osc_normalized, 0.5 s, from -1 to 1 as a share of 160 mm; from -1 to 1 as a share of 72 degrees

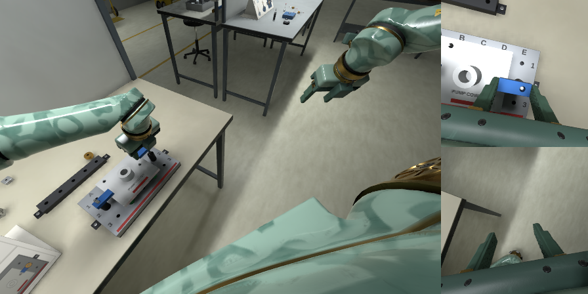R 375 -479 1071, 37 -14 -92, -39 -92 -1, 64. L 515 53 954, 28 19 -94, 55 -84 0, 53. Base. Camera 123 -33 1391, 53 -26 -80, -44 -90 0

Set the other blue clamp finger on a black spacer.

[0.000, 0.000, 0.000, 0.000, 0.000, 0.000, -0.16, -0.003, 0.000, -0.042, 0.000, 0.000, 0.000, 0.22, 0.000, 0.000, 0.000]
